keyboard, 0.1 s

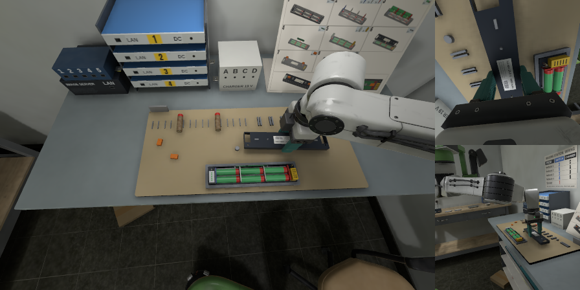R 206 431 218, 0 100 0, -2 0 -100, 52. Base. Head 18 65. Camera 473, 0 91 42, 100 0 0

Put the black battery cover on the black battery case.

> a3 r6 s3 e7 x12
